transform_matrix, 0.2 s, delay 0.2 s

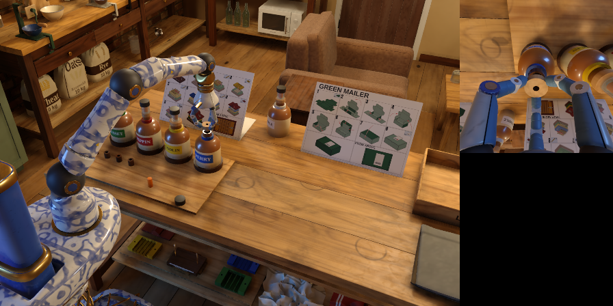R 602 -203 209, 0 0 -100, 48 88 1, 34, tips 0 -25 146, 21 13 146, -22 12 146. Base. Camera -624 -884 1118, 72 34 -60, 43 -90 0
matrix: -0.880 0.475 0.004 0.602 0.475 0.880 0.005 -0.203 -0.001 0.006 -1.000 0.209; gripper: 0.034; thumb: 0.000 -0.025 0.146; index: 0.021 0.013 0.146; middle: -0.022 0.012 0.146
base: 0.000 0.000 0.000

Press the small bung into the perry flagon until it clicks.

matrix: -0.880 0.475 0.001 0.601 0.475 0.880 -0.004 -0.202 -0.003 -0.003 -1.000 0.202; gripper: 0.019; thumb: 0.000 -0.015 0.143; index: 0.009 0.005 0.140; middle: -0.009 0.005 0.140
